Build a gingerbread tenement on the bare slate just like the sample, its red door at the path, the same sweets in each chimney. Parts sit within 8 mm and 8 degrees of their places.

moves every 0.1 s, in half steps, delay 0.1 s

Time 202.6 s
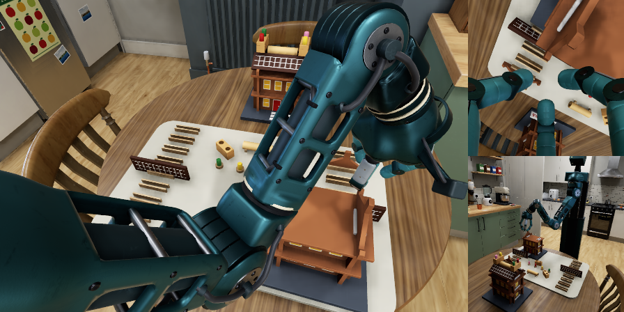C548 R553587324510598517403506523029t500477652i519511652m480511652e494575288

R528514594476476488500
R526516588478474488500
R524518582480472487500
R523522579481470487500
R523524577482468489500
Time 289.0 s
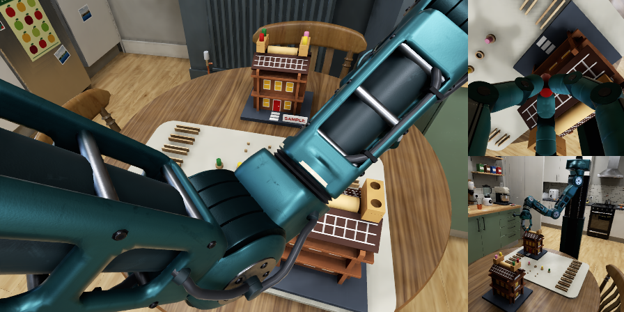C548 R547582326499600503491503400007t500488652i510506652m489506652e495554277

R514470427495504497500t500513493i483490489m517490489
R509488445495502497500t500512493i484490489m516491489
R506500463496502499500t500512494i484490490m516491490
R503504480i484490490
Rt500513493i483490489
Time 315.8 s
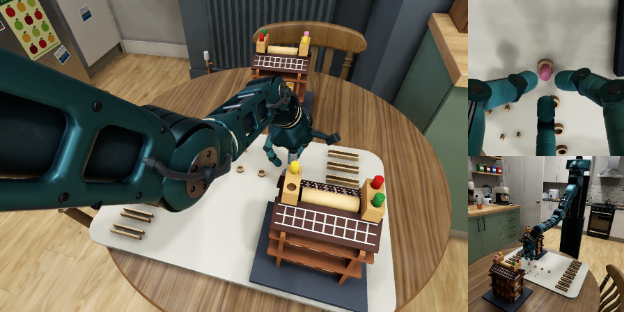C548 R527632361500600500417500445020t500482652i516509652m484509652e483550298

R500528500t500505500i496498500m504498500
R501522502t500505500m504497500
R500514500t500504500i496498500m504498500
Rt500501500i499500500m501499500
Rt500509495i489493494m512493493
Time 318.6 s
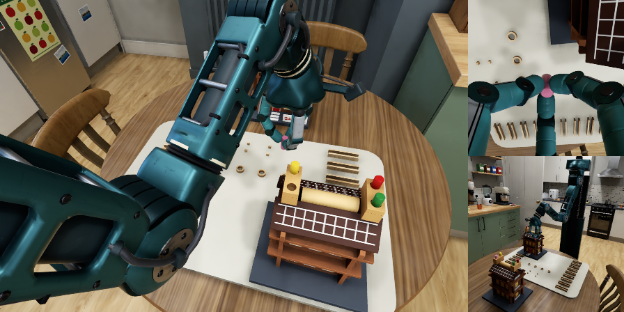C548 R521588340498600500421499438007t500489651i511506651m490506651e476561281

R490432411496514499500
R493446412496520501500
R496462418496526501500
R502488435496526501500
R505510453496522501500
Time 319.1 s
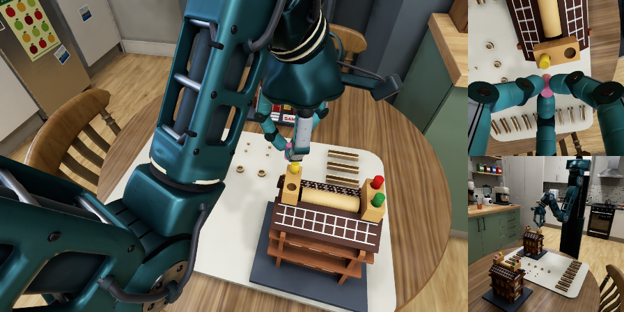C548 R518572318499600499414499449007t500489651i511506651m490506651e475562275

R505528474498516501500
R503534489
R501524496
hold
hold
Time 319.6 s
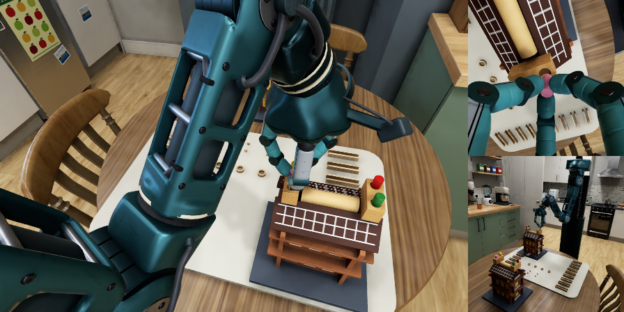C548 R519577311499600498409498460007t500489651i511506651m490506651e472564269

hold
R502506501500502500500
R503510503502502501500
R501512502
R500512500
R500512500
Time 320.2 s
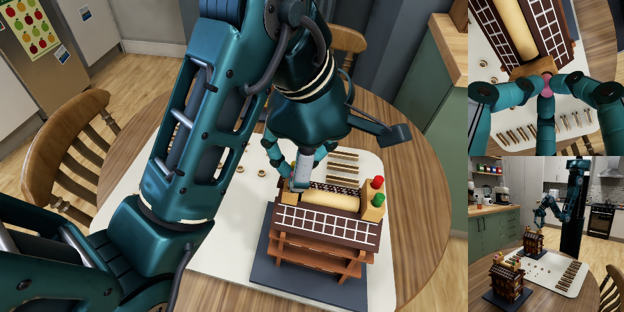C548 R519579312498600499408498460007t500489651i511506651m490506651e471565268

R500510500
R500510500
R500508500
hold
R500502500
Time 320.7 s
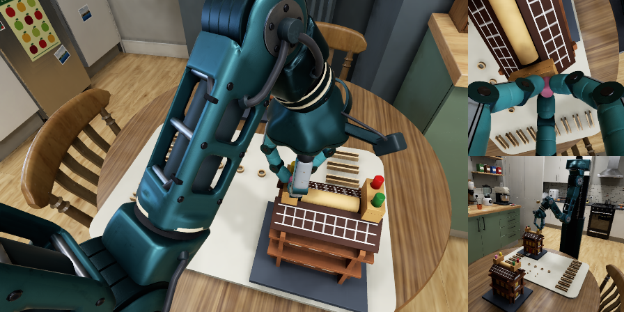C548 R520581312498600499408498460007t500489651i511506651m490506651e470565267

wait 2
Rt500512494i484491490m516490490
Rt500504498i494497497m506496497
Rt500499500i501500500m499500500
Rt500499500
Rt500498500i501501500m499501500
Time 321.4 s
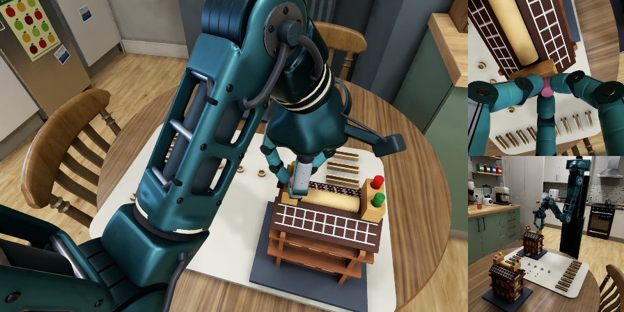C548 R519582312498600499408498460011t500487652i513507652m488507652e470565267

Rt500498500i502501500m498501500
Rt500498499m498501499
hold
Rt500498500m498501500
Rt500497501i501501500m498501501
R500498500t500495501i504502500m496502501
R500486500t500490501i509505501m492505501
R500474500t500486501i513507501m487507501
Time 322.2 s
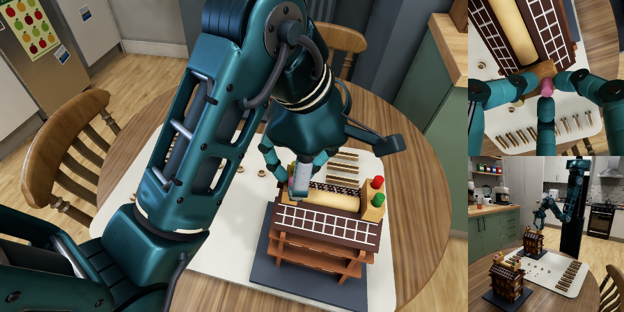C548 R519581312498600499408498460024t500479652i518510652m482510652e471565268

R501464502t500483500i515509500m485509500
R505458503i511507500
R516444506501504498500t500493500
R529434508503506495500m497502500
R546426514504508493500
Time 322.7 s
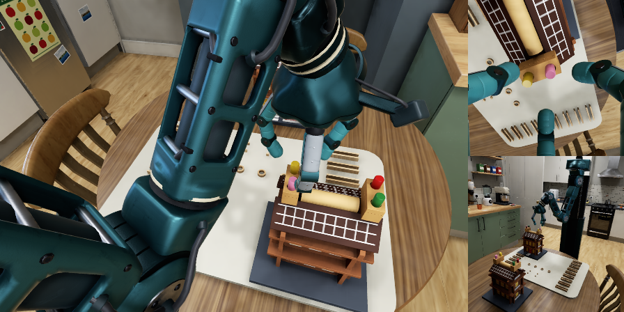C548 R522570312500600500408500462058t500462652i532519652m468519652e476563273

R555428515505510490500
R556440513505510488500
R548458509503508489500
R535484506503506491500
R522504504503504495500
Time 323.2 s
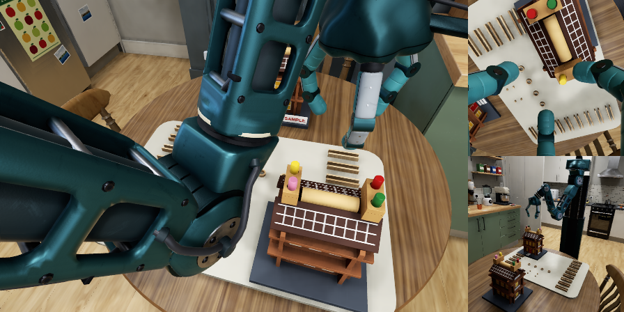C548 R535555316508600503405509469059t500462653i533519652m467519652e488556284

R511510501501502498500
R504506501
hold
hold
hold
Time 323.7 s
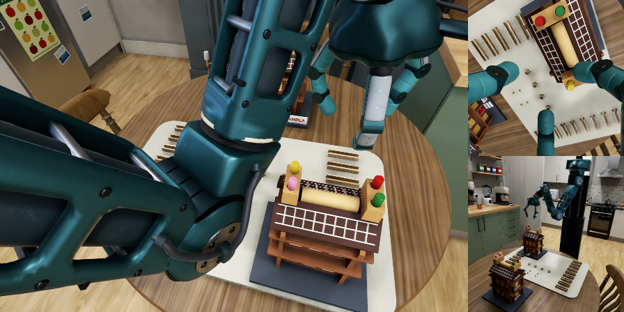C548 R537556316510599504405511471059t500462653i533519652m467519652e488556283

hold
hold
hold
hold
hold
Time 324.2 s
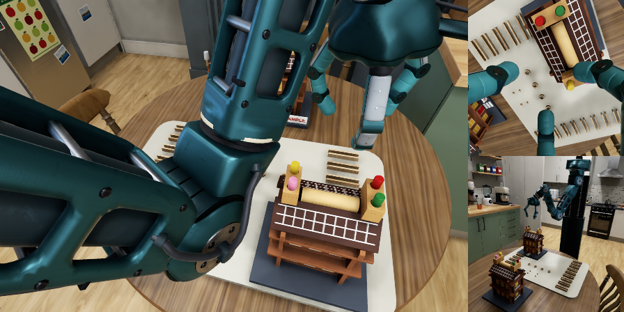C548 R537556316510599504405511471059t500462653i533519652m467519652e488556283

hold
hold
hold
hold
hold
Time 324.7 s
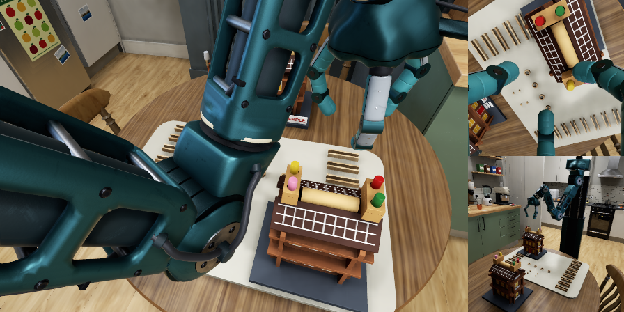C548 R537556316510599504405511471059t500462653i533519652m467519652e488556283

done
